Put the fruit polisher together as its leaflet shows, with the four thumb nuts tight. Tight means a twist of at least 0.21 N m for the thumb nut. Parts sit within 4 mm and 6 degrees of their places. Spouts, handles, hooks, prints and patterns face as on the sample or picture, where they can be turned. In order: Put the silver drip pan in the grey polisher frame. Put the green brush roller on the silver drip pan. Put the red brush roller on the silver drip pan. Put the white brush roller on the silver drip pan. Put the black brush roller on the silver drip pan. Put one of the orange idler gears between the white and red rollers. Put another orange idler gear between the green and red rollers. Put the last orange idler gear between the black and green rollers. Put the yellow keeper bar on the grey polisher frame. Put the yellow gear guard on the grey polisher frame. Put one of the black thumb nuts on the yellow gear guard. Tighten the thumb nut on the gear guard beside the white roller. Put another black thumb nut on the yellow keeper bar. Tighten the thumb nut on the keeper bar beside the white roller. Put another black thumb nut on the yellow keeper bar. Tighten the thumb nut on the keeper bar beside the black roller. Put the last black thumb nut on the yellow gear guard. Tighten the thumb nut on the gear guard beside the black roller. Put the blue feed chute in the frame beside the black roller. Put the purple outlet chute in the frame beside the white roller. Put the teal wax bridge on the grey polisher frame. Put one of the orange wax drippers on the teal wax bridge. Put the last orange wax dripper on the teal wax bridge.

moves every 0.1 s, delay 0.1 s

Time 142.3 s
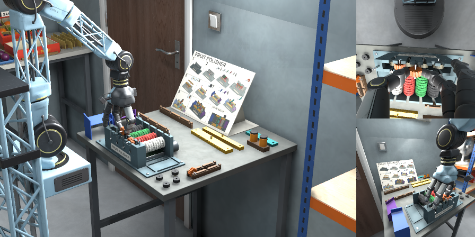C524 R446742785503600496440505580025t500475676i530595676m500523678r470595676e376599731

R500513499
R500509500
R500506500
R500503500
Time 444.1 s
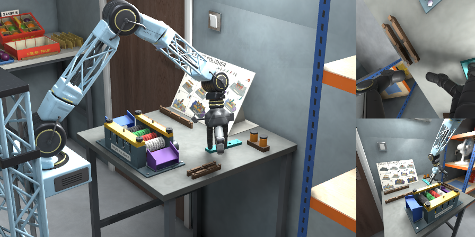C524 R541761770508594467498533594045t500465658i530623658m500533660r470624657e450625762

R498502497497499500500
Ri500497503
hold
Ri500495505
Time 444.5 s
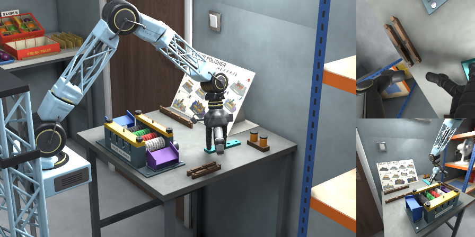C524 R540761769508594466497534594045t500465658i530624657m500533660r470624657e450624762

Ri500496504
hold
R500499500498499500500i500497502
R500494501500497500500
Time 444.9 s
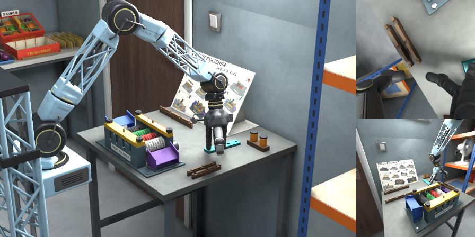C524 R540761769508594467497534594045t500465658i530624657m500533660r470624657e450624762

R501490504501494500500i500499501
R502488512504491501500
R504492523506489502500i500507494
R507501533508487503500i500504496
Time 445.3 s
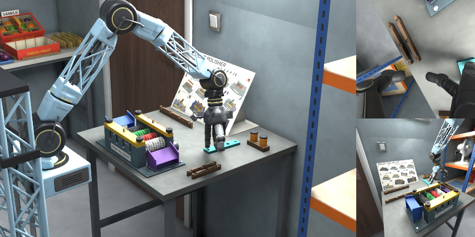C524 R540758771509595470489531595045t500465658i530620661m500533660r470624657e448623759

R508509542509486504500
R509513550510484505500i500501499
R509514551510483506500
R508513546510483506500
